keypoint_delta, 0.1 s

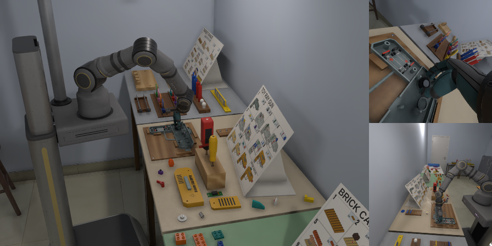R -38 868 1642, -2 100 -1, -21 0 98, 34, tips 13 16 104, 20 62 106, 6 63 105. Base. Camera 901, 0 46 89, 100 1 0

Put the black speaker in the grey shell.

R506474500498501497496500505t500499500i500500500m500500500
